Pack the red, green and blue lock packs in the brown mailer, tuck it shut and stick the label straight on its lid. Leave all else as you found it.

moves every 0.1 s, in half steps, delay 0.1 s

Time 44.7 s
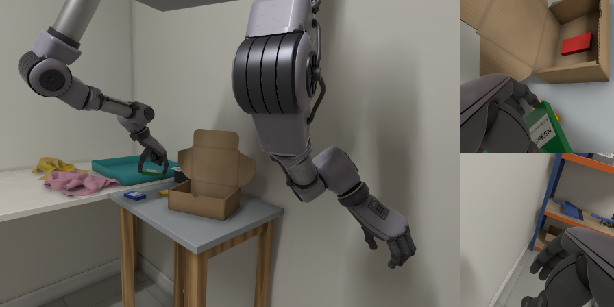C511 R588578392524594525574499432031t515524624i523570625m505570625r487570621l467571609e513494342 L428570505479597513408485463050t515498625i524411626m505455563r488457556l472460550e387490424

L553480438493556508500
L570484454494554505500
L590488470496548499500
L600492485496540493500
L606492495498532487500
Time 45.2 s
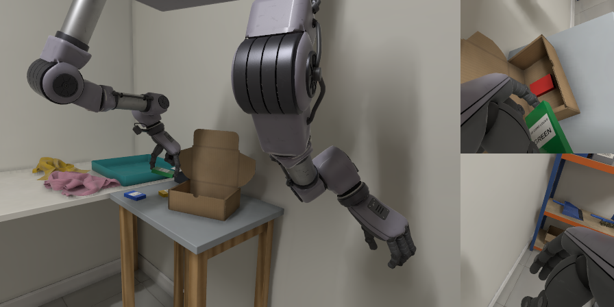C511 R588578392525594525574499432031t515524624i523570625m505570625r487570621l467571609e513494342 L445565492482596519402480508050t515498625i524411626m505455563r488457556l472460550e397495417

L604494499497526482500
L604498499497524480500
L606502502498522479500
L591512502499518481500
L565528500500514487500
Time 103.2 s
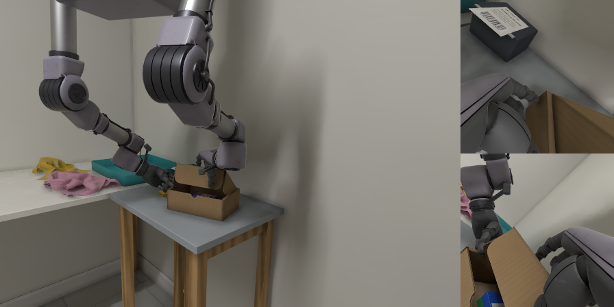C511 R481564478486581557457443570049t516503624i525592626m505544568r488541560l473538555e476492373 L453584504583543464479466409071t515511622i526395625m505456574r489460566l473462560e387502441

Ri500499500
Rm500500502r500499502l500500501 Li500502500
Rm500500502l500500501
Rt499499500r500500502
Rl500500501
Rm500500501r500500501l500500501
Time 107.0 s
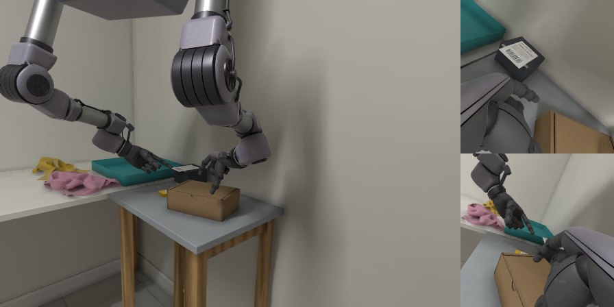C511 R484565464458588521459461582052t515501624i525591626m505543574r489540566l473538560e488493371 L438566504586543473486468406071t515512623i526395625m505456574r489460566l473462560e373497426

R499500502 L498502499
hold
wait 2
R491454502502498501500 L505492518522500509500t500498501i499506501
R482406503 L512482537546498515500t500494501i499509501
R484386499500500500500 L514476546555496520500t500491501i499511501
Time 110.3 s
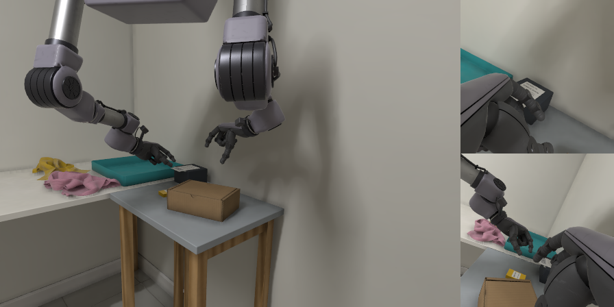C511 R489544473455588515448460575052t515501624i525591626m505543574r489540566l473538560e505491374 L442565517577563507505506400017t515476624i522431625m505457574r489460566l473462559e396500418

R500550500e499544502 L500550500e499544504
R500546500e500544500 L500546500e500544500
R500542500e500544500 L500542500e501544498
R500542500e500544500 L500542500e501544498
R500536500e501542498 L500534500e501542496
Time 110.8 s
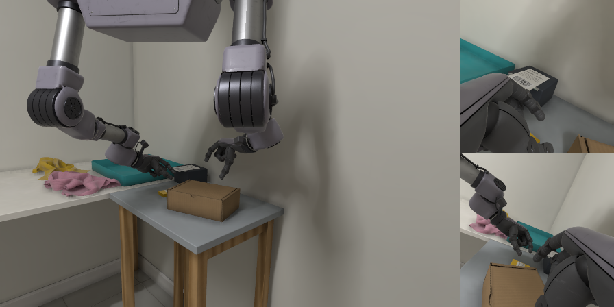C511 R489557473455588515448460575052t515501624i525591626m505543574r489540566l473538560e505502375 L442578517577563507505506400017t515476624i522431625m505457574r489460566l473462559e395512418

R500520500e501530496 L500520500e502530494
hold
L500500500
R500500500
hold
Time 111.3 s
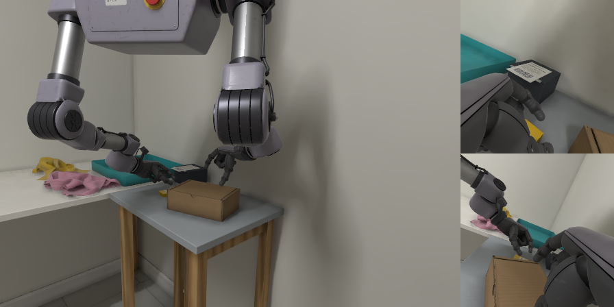C511 R489562473455588515447460575052t515501624i525591626m505543574r489540566l473538560e505509374 L442582517577563507505506400017t515476624i522431625m505457574r489460566l473462559e396518417

hold
Lt500502500i500498501m500500501
Lt500510502i501490502m500499513
Lt500519502i502475502m500483537
Lt500529499i503472499m500459547
Lt500524498i502475496m500445536
Lt500516498m500456516
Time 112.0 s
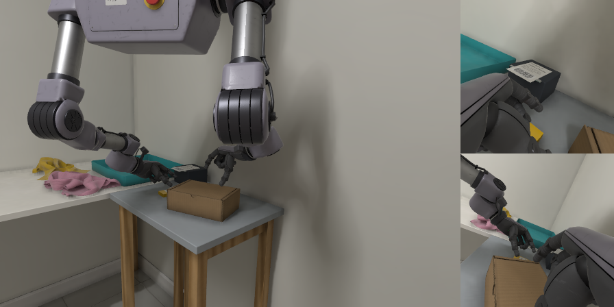C511 R489562473455588515448460575052t515501624i525591626m505543574r489540566l473538560e505509374 L442582517577563507505506400053t515494626i525408628m505443610r489460566l473462559e396518418

Lt500509498m500475503
Lm500487500
Lt500503499
hold
hold
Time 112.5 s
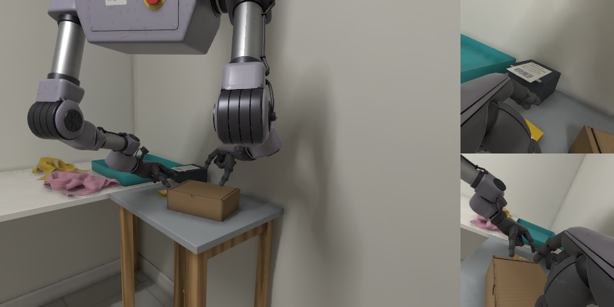C511 R489562473455588515448460575052t515501624i525591626m505543574r489540566l473538560e505509374 L442582517577563507505506400096t515511623i525399626m505395626r489460566l473462559e396518418

hold
L499500502510510503500t500498501i500497499m500503500
L499498504521520506500t500494502i500498500m500502500
L495492509535526510500t500493502i500502500m500505500
L494486513543530510500t500495501i500504500m500506500
L488480519549530512500t500496500m500508500
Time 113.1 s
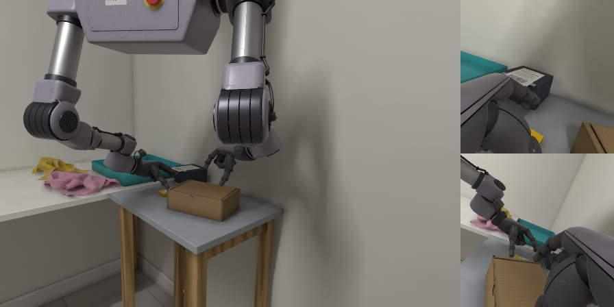C511 R489562473455588515448460575052t515501624i525591626m505543574r489540566l473538560e505509374 L442582518576565507493519402095t515508624i525399626m505396626r489460566l473462559e390518420

L484474525550528513500t500496500i500504500m500510500
L481468530553522511500t500493500i499506500m500510500
L475462534555516510500t500491500i499509500m500511500
L469454543557510510500t500490500i499509500m500511500
L468448547557506510500t500491500i499509500m500511500
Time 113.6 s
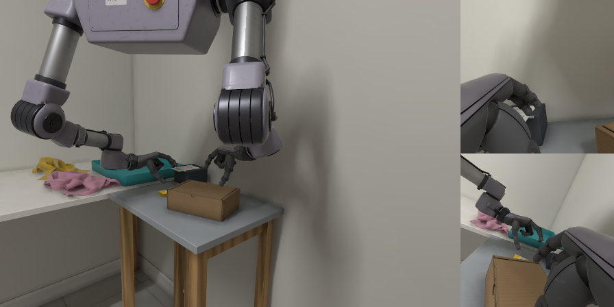C511 R489562473455588515448460575052t515501624i525591626m505543574r489540566l473538560e505509374 L436573527571566525468562429071t515497625i524410626m505412626r489460566l473462559e372517432

L465446554557500512500t500491500i499509500m500511500
L466452559553496511500t500491500i499509500m500511500
L481476557543494508500t500491500i499510500m500505500
L498504549527494506500t500491500i499506500m500505500
L508510529514496502500t500492500i499506500m500503500
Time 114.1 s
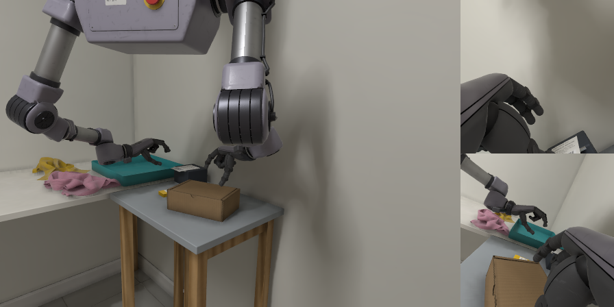C511 R489562473455588515448460575052t515501624i525591626m505543574r489540566l473538560e505509374 L429563542564555554461584462043t515483625i523424626m505427626r489460566l473462559e367517444

Lt500496499i500505499
hold
Lt500498500
L502504501
L505514506
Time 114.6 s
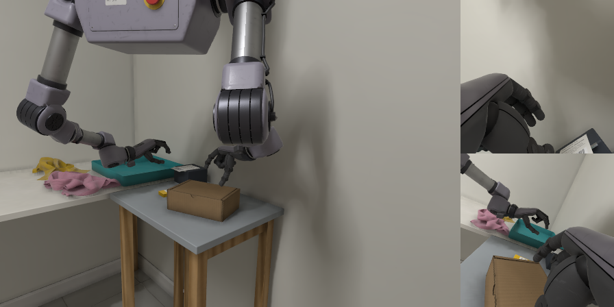C511 R489562473455588515448460575052t515501624i525591626m505543574r489540566l473538560e505509374 L430564545563553557461585464033t515478624i523430625m505430626r489460566l473462559e368517445

L511526512
L518540518
L523548521
L522550523
L522544523
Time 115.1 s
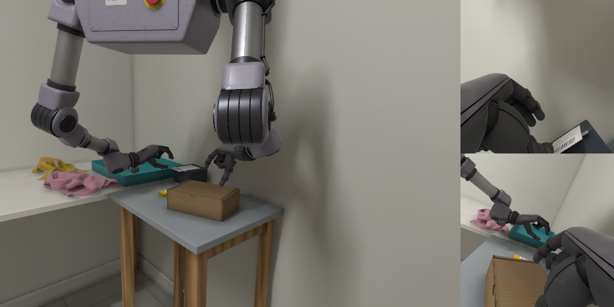C511 R489562473455588515448460575052t515501624i525591626m505543574r489540566l473538560e505509374 L433572548563553557461585464031t515476625i523430625m505430626r489460566l473462559e375520452

L523530521
L524518519
L520512518
L513508514
L508504507
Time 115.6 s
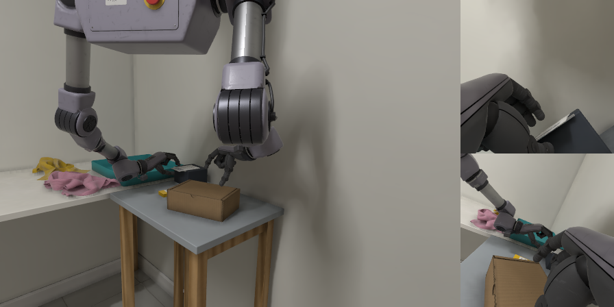C511 R489562473455588515448460575052t515501624i525591626m505543574r489540566l473538560e505509374 L439579554563553557461585464031t515476625i523430625m505430626r489460566l473462559e383521463

L504502501
hold
Lt500497500m500502500
Lt500494500i500504501m500506500
hold
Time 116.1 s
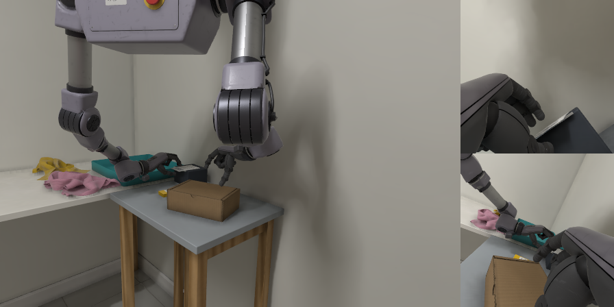C511 R489562473455588515448460575052t515501624i525591626m505543574r489540566l473538560e505509374 L440580555563553557461585464028t515474625i522431625m505432626r489460566l473462559e384521464

Lt500494500i500505500m500506500
Lt500495500i499506500m500506500
Lt500495500i499507500m500506500
Lt499495500i499506500m500506500
Lt499495499i499507499m500506499
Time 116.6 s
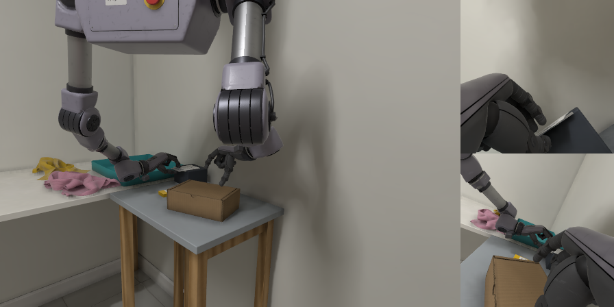C511 R489562473455588515448460575052t515501624i525591626m505543574r489540566l473538560e505509374 L440580555563553557461585464012t516466625i522439626m505440626r489460566l473462559e384521464

Lt500494499i499507499m500506499
Lt500495500i499506500m500506500
Li500505500m500502500
Lt500498499i500501499m500501499r500500499
Lt501493497i500502498m500503497r500500498l500500499
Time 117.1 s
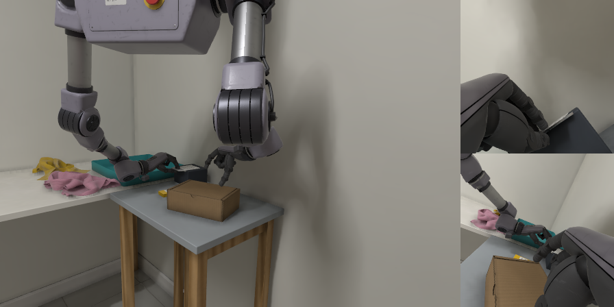C511 R489562473455588515448460575052t515501624i525591626m505543574r489540566l473538560e505509374 L440580554563553557461585464002t515463625i521446626m505445626r489460566l473462559e384521464

Lt502489495i500504497m500505497r500500497l500500497
Li500505498r500500497
Lt501492497i500506498m500506497r500500497
Lr500500497l500500498
Lr500500497l500500498
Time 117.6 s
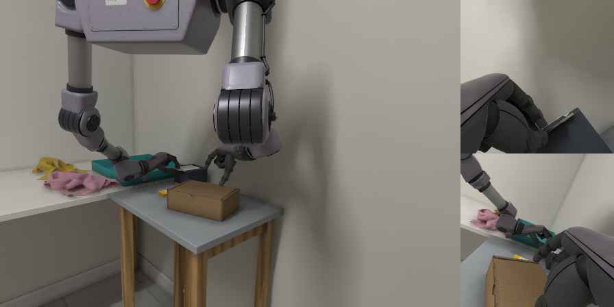C511 R489562473455588515448460575052t515501624i525591626m505543574r489540566l473538560e505509374 L440579555563553557461585465000t515459623i521446625m505445625r489460562l473462557e384521464

Lr500500497l500500498
L500500500r500499497l500500498
L498494499l500499498
L499484498r500499497l500499498
L497472497
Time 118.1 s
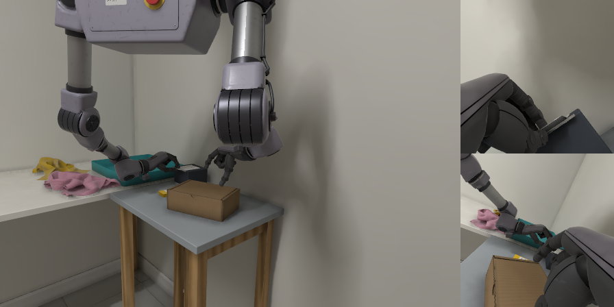C511 R489562473455588515448460575052t515501624i525591626m505543574r489540566l473538560e505509374 L440578555563553557461585465000t515459623i521446625m505447624r488459558l473462553e384521463

L495462494
L495450494m500503499r500499499l500499499
L495438496
L493426496l500499499
L492422493l500499499
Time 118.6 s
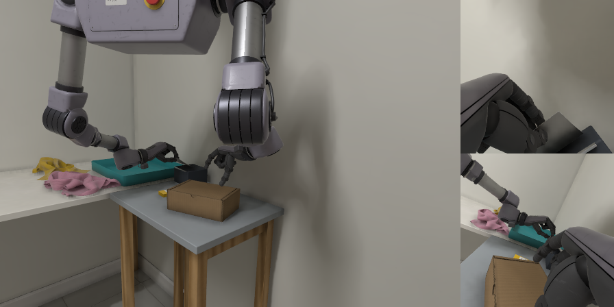C511 R489562473455588515448460575052t515501624i525591626m505543574r489540566l473538560e506509374 L439564553563553556461585464000t515459623i521447625m505448624r488457556l472460552e377520452

L495432494
L497444495
L499468498
hold
hold
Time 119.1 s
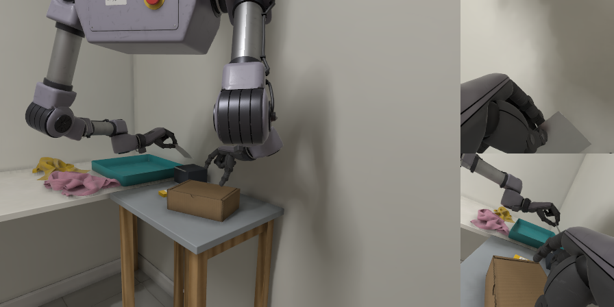C511 R489562473455588515448460575052t515501624i525591626m505543574r489540566l473538560e505509374 L438552552563553557461585464000t515459623i521447625m505448624r488457556l472460551e373519447

hold
Rt505503501i500504500m500500501
Rt532521500i502515497m500499515r500499507l500499501
Rt554547487i503529490m500529546r500506531l500499514
Rt552570468i504540479m500581545r497547553l496523540
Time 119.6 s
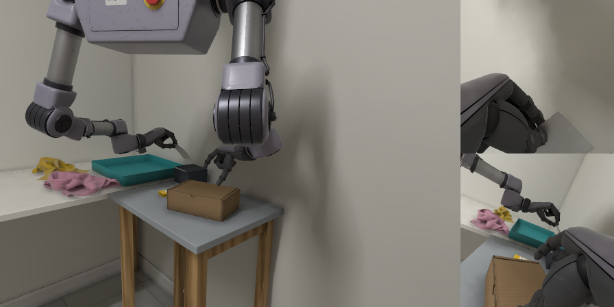C511 R489562473455588515448460575046t533510626i525601624m505542583r489539570l473537560e505509374 L438552553563553557461585464000t515459623i521447625m505448624r488457556l472460551e373519447

Rt519579454i504534477m500603516r492598529l487567537
Rt488563460i503522483m500580487r492592505l483582511
Ri501510491m500535481r494557483l486563487
Ri501505495m500510491r498517488
Ri500502497m500507493r499508493l498508493
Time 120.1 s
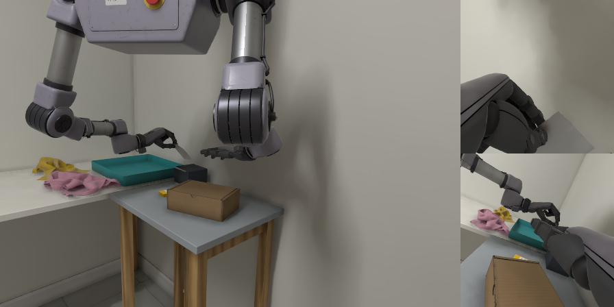C511 R489562473455588515448460575027t559602575i530642599m505647608r481637605l457618590e505509374 L438552553563553557461585464000t515459623i521447625m505448624r488457556l472460551e373519447

R507504498501496498500i500500499r499506494 L511500491501506498500
R518512495502490492500l500501499 L530498475503516497500
R534518491505484489500t499500500i500499500 L552496457504528495500
R543522490506480485500t501500500i500499500 L568496439504538495500
R550524487507478483500t499500500i500504495 L576498426504544495500
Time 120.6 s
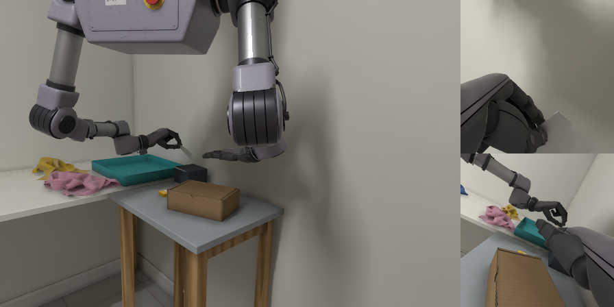C511 R494565472459590514439462569027t556604574i530639602m505653602r480644598l456622586e511509375 L446551546572550548459587472000t515459623i521447625m505448624r488457556l472460551e376520446

R553524488507478483500 L570498423504548495500
R559524490505476483500t499500500 L566498417504550495500
R563520491505476483500 L563498414501550496500
R565518492505478483500 L558500409501552498500
R566516494505480483500i500499500 L551502404501554498500
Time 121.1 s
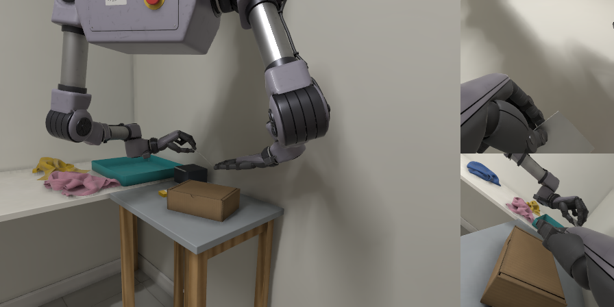C511 R509571469471595512421469553028t555604574i530641600m505653602r480644598l456622586e530507377 L464551523588546515455589493000t515459623i521447625m505448624r488457556l472460551e387523445

R562516495506480485500 L543502402500556500500
R553518497506484487500i500499500 L533502401499558502500t500494498i500505498
R542522498503488488500i501505494 L524508411499552504500
R530528498500492492500 L514516429497544503500
R517522499501494496500 L507518456498530501500
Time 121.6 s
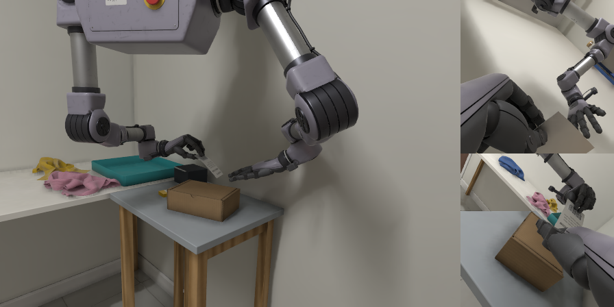C511 R524576468481597512411478539027t555604574i530638603m505653602r480644598l456622586e544504381 L473552496584547473456588514000t515459623i521447624m505448624r488457556l472460551e401523444

R506510500 L501508482
hold
L500500500
Ri500499500
Ri500503496
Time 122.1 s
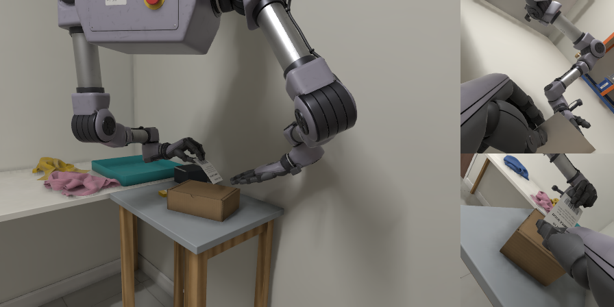C511 R525578468482598512410479537028t555604574i530641601m505653602r480644598l456622586e544505383 L474554492581546465457589518000t515459623i521447624m505448624r488457556l472460551e404523445

hold
hold
hold
R488502505 L501514498502500501500
R476502510i500499500 L501528498504500499500
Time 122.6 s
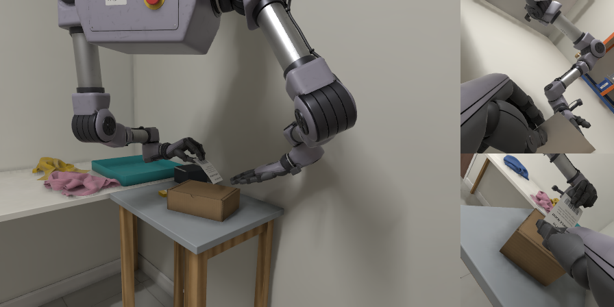C511 R525578468482598512410479537028t555604574i530641600m505653602r480644598l456622586e544505383 L474554492581547465457588518000t515459623i521447624m505448624r488457556l472460551e404523446

R464504515i500503496 L501538498505502497500
R460506515 L498542499505502497500
R458506517 L491542504504500499500
R456506514 L481540507
R458508517i500499500 L479538508
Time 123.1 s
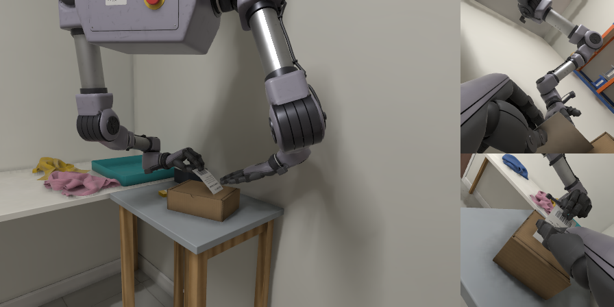C511 R514580472482598512410479537028t555604574i530641600m505653602r480644598l456622586e528513386 L472566493582547467459588522000t515459623i521447624m505448624r488457556l472460551e404523452

R460512515i500502497 L481536509
R462514516i500499500 L483538508
R463516514i501505494 L486534506
R464518515 L491528504
R466520515 L495520503
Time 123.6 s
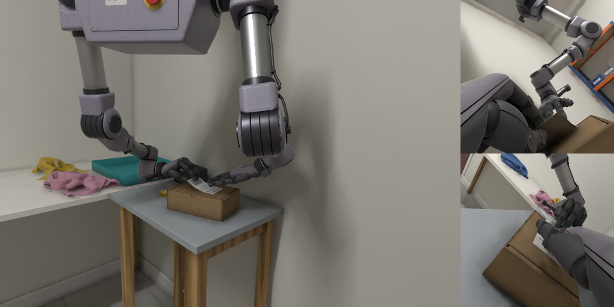C511 R505583476482598512410479537027t555604574i530639602m505653602r480644598l456622586e516517390 L468574494582546467459588522000t515459623i521447624m505448624r488457556l472460551e403523459

R473520513
R479522508i500499500
R486524504
R493524502
R498522501i501504495
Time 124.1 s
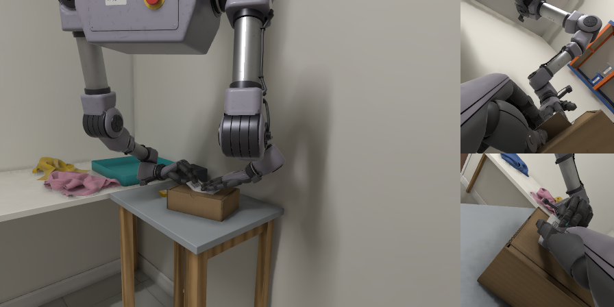C511 R499589478481597512410478537028t555604574i530640601m505653602r480644598l456622586e507519396 L468576494582547467458588522000t515459623i521447624m505447624r488457556l472460551e403522462

R500520500i500504495 L500500500
Ri500502496
Ri500501498
R498506499i500500498m500497503
Ri500500498m500497504
